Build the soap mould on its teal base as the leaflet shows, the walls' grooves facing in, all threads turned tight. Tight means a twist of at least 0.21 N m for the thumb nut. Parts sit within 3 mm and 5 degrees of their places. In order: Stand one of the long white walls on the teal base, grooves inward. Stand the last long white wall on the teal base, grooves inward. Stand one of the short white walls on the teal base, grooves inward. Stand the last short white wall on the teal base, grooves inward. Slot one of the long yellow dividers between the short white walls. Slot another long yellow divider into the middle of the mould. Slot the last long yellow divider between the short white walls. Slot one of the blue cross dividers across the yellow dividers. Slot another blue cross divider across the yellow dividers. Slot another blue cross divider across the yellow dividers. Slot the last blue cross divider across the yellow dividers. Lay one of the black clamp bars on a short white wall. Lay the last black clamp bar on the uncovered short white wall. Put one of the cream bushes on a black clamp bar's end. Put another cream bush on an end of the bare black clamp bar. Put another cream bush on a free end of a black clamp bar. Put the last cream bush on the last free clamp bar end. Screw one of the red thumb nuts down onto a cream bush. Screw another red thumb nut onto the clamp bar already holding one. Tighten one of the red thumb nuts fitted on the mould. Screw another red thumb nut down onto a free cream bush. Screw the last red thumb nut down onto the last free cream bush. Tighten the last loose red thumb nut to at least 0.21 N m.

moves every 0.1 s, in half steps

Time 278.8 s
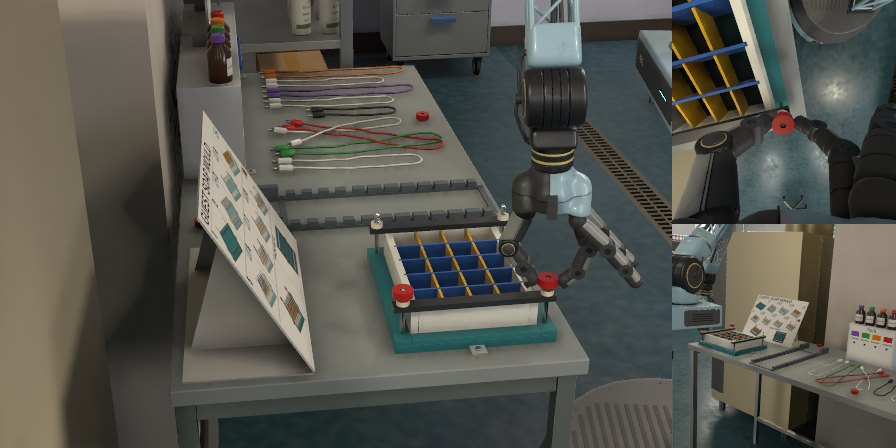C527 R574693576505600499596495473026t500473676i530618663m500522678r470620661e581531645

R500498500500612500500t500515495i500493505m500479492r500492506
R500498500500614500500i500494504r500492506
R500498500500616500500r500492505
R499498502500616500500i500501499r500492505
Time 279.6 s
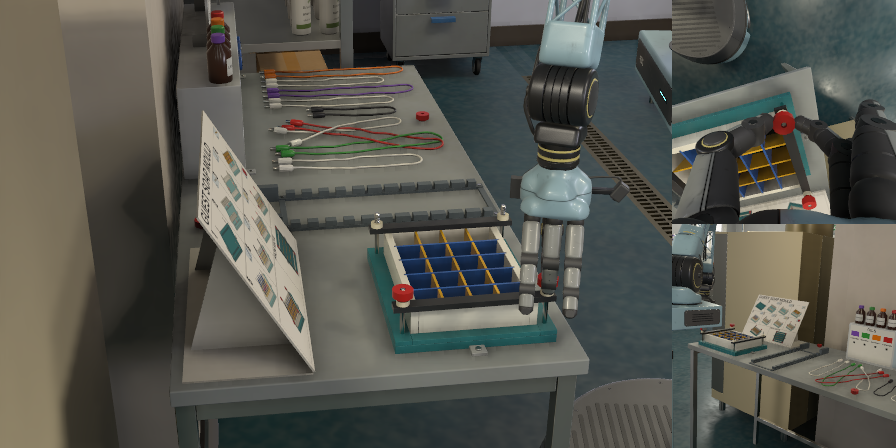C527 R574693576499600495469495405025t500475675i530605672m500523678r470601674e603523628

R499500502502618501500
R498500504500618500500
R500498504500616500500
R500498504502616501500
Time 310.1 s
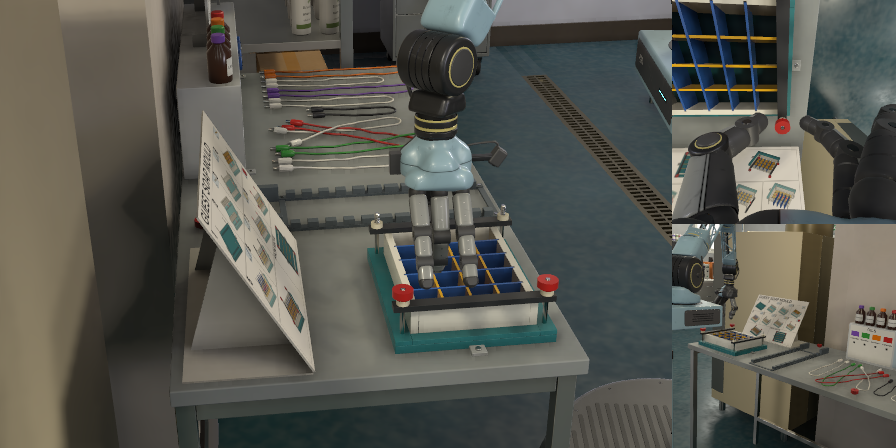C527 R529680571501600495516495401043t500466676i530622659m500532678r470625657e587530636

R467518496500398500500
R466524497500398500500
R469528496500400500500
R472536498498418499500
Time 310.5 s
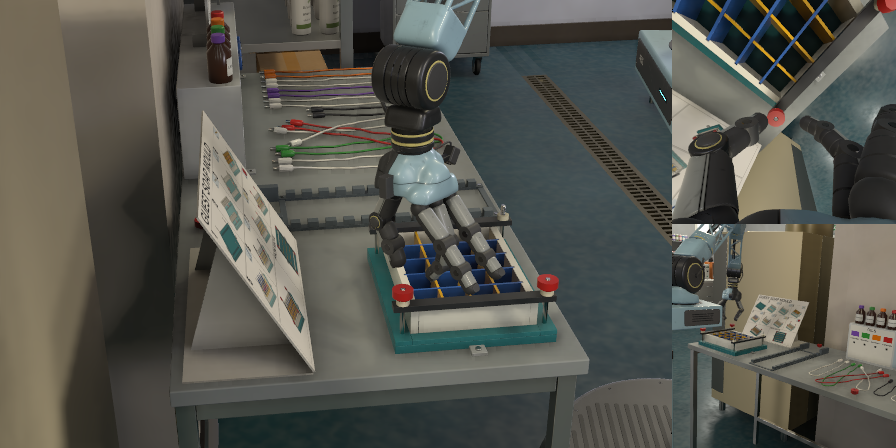C527 R523685571504600497576495435043t500466676i530622659m500532678r470625657e575540642

R475546497497442501500
R483548499499468502500
R492540498
R498524499
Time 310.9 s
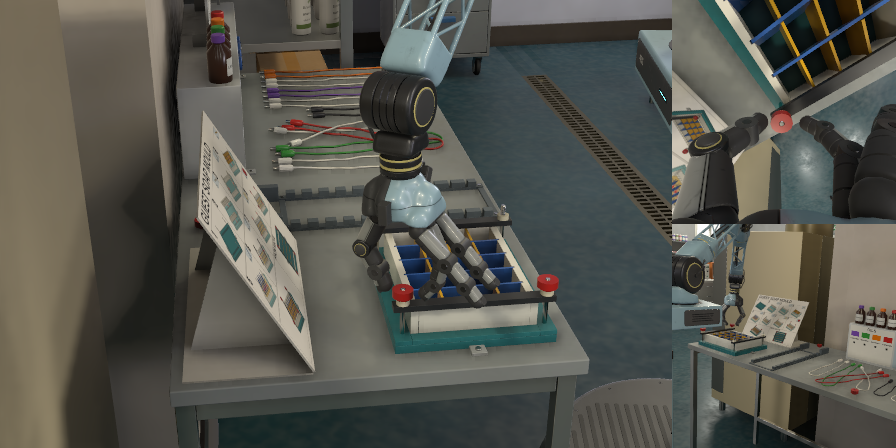C527 R520693570505600498588495452043t500466676i530622659m500532678r470625657e568548643

hold
hold
hold
hold
hold
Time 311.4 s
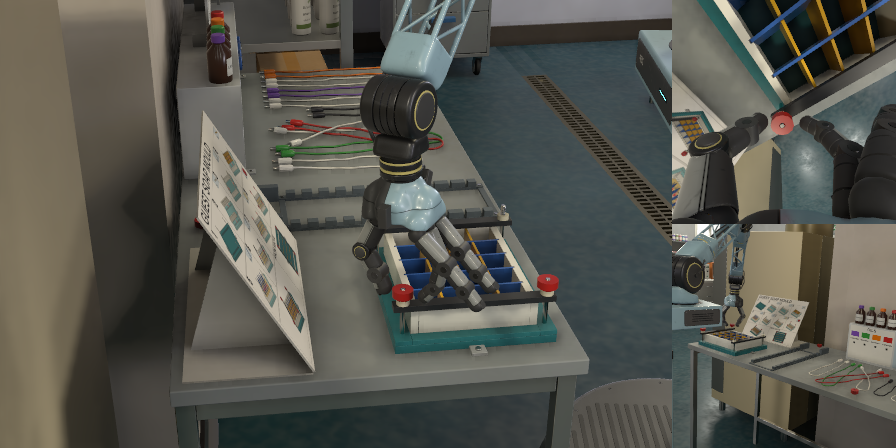C527 R519694570504600498587495452043t500466676i530622659m500532678r470625657e568549642

hold
Rt500503500i500502498m500497500
R497498501500502500500t500505500m500494500
R496498500500504500500t500505500
R497498501500504500500t500505500m500494500
R500500500500504500500t500505500m500494500
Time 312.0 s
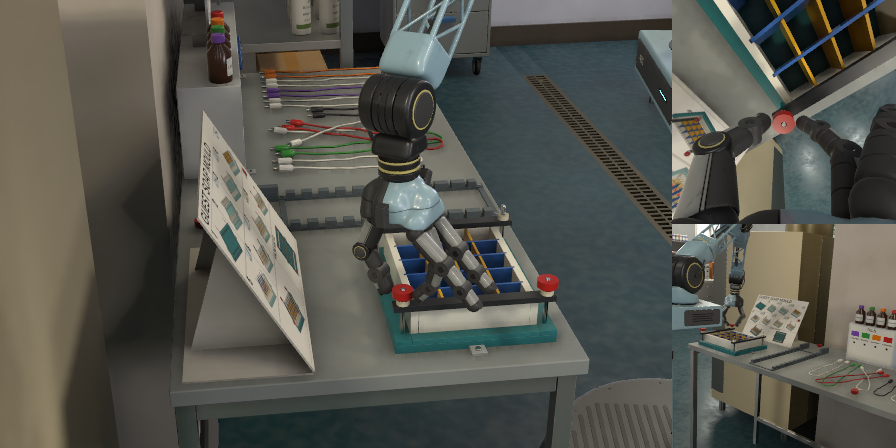C527 R519694570504600498586495450032t500471676i530621660m500526678r470625657e568549642

R500500500500504500500t500505500m500494500
R500500500500504500500t500501500m500498500
R500500500500508500500t500508497i500501499m500486495r500497503
R500500500500528500500t500517493i500498502m500473488r500493506
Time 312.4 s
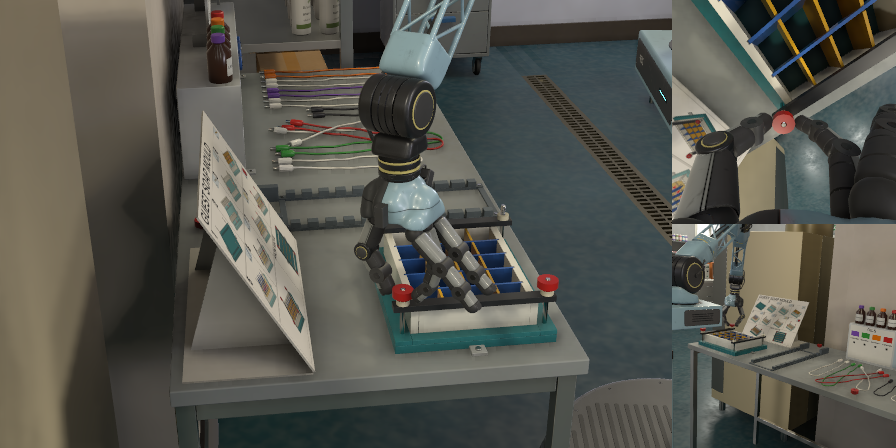C527 R519694570504600498585495448029t500473676i530621660m500524679r470625657e568549642

R500500500500552500500t500524490i500494505m500464482r500493506
R500498500500578500500i500492506r500492506
R500498500498596499500i500492506m500465483r500492506
R500498500498606499500i500493505r500492506
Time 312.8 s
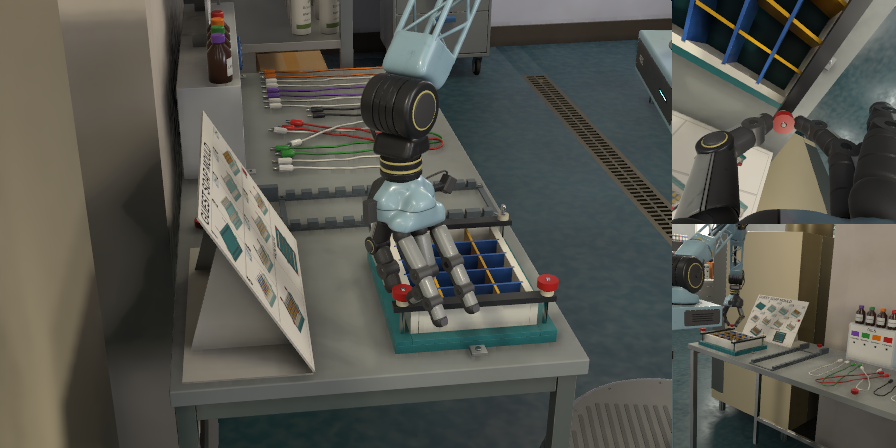C527 R519694570503600496550495413024t500475675i530613667m500522678r470615665e572546637

R500498500500606500500i500493504r500492505e543480451
R500498500500606500500i500494504r500492505
R500498500500606500500i500495503r500492505
R499498502500608500500i500494503r500492505
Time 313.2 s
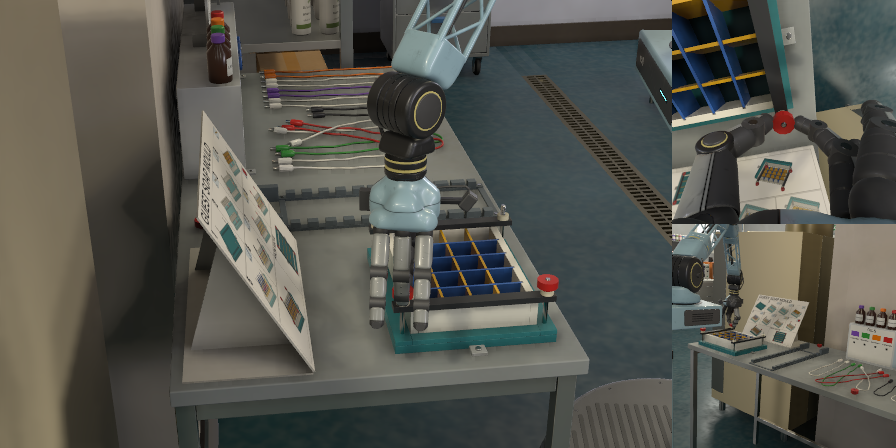C527 R519694570499600494478494403024t500475675i530606671m500522678r470605671e580543628

R499498502503608499500i500496502r500493504
R499498502502608501500i500496502r500496502
R499498502500606500500i500496502
R501498503500606500500r500498500
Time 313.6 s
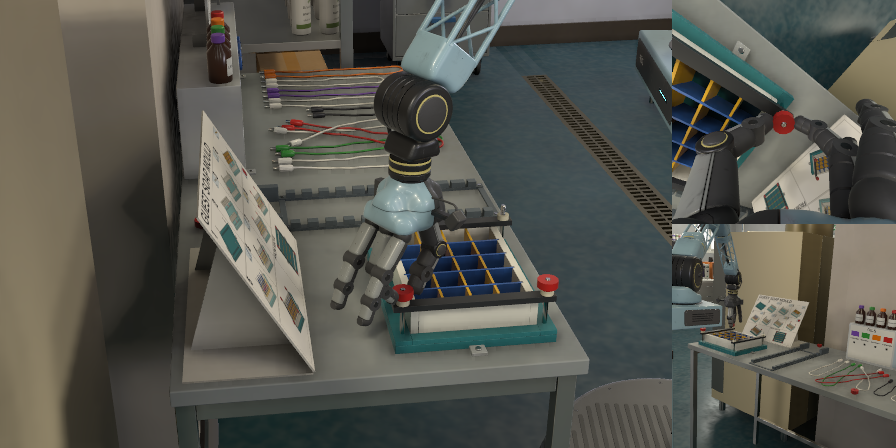C527 R519694570496600497417495444024t500475675i530600674m500522678r470599675e589542618

R501498503500606500500
R501498503502606501500i500497501r500497501e548514441
R501498503502608501500
R500500504503606499500
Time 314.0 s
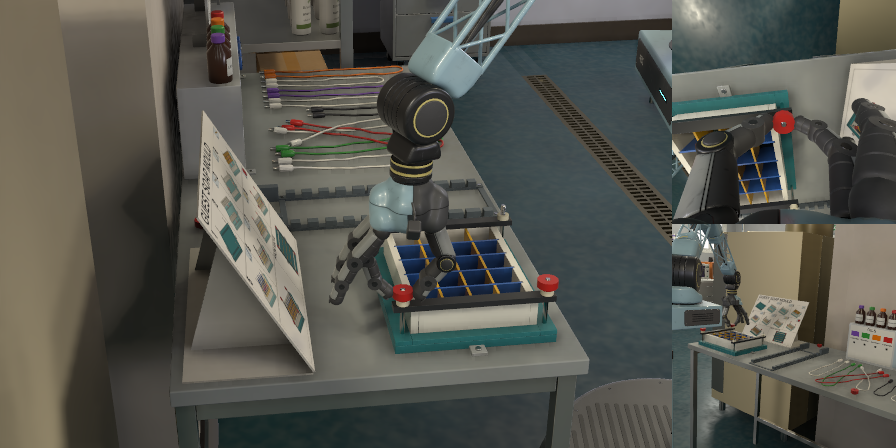C527 R519694570495600500401495514024t500475675i530596676m500522678r470596676e597545607

R500498504500594500500i500498501r500498501
R501498503500578500500
R501500503500564500500
R498500499500558500500
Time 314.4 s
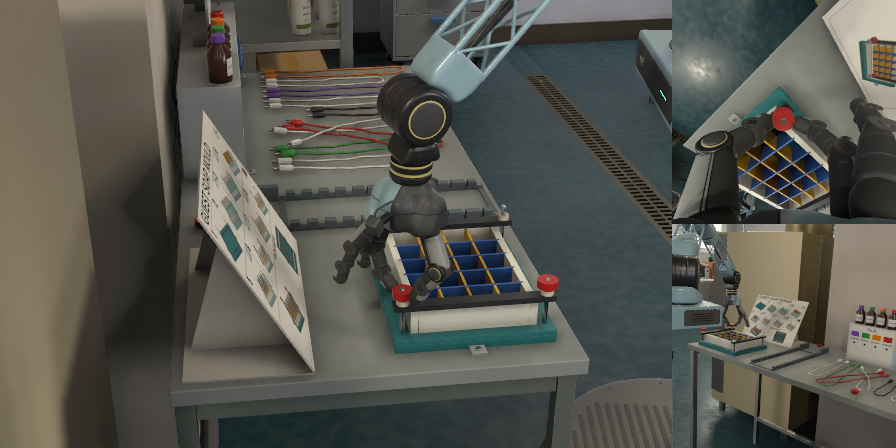C527 R519694571497600503425496566023t500474675i530595677m500521677r470595676e602548600

R495500496500544500500
R500500500500500500500
hold
hold
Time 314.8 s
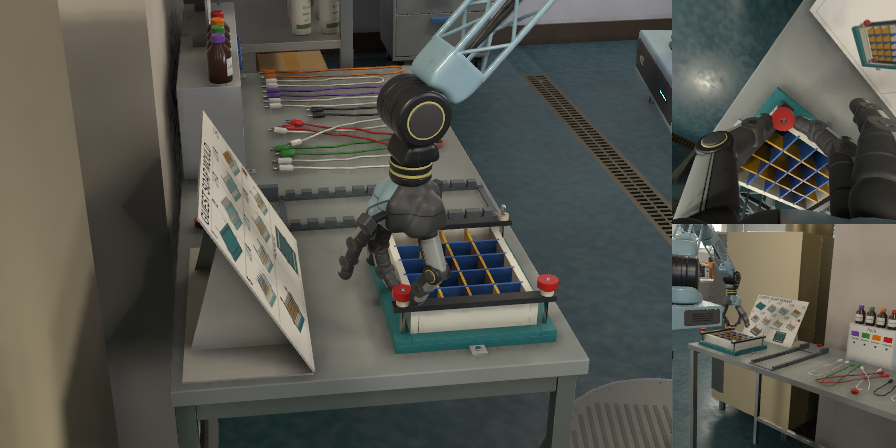C527 R519694571497600503432496573024t500474675i530594677m500522677r470594676e603548599

hold
hold
R499500502500502500500
R500500500500514500500
